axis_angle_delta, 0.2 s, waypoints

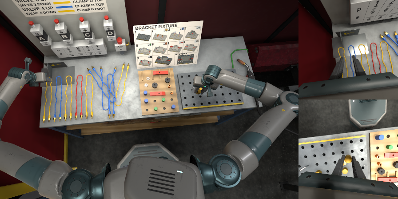R 511 -344 83, 0 0 -100, 26 97 0, 29. L 656 580 108, 31 0 -95, 1 -100 0, 34. Base. Camera 146 15 1199, 29 -4 -96, -9 -100 2

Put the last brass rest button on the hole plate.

right position: 1.6 -7.4 0.0; rotation: -0.85 -0.34 -0.40 0.5; gripper: 1.9
left position: 0.0 0.0 0.0
base: 0.0 0.0 0.0
